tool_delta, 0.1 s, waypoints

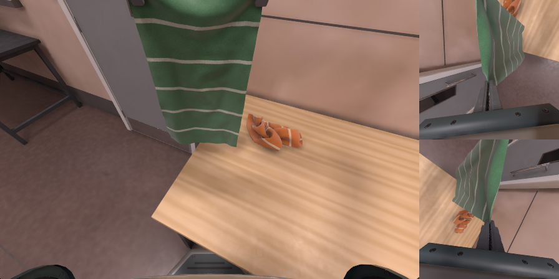R 110 81 456, 0 82 57, 0 -57 82, 3. L -152 79 458, 0 82 58, 0 58 -82, 4. Base. Head 0 50. Camera 1434, 0 77 64, 100 0 0

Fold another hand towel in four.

R500500500500500500499 L500500501501499500496 B500500500 E501500
